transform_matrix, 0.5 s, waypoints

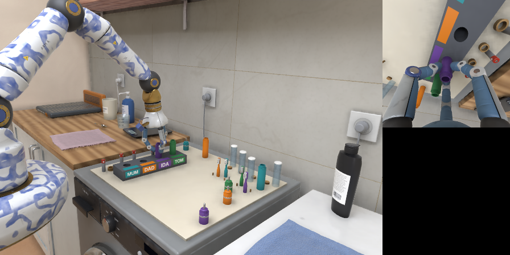R 586 72 82, 14 0 -99, 18 98 2, 19, tips 0 -17 146, 15 9 147, -15 9 146. Base. Camera -28 -754 441, 66 70 -26, 73 -68 3
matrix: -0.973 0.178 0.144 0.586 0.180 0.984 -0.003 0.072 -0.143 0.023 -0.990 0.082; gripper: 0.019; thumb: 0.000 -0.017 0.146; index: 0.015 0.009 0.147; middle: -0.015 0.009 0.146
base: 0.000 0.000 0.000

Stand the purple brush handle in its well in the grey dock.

matrix: -0.973 0.178 0.144 0.586 0.179 0.984 -0.003 0.072 -0.142 0.022 -0.990 0.081; gripper: 0.036; thumb: 0.000 -0.028 0.147; index: 0.025 0.014 0.147; middle: -0.025 0.014 0.147
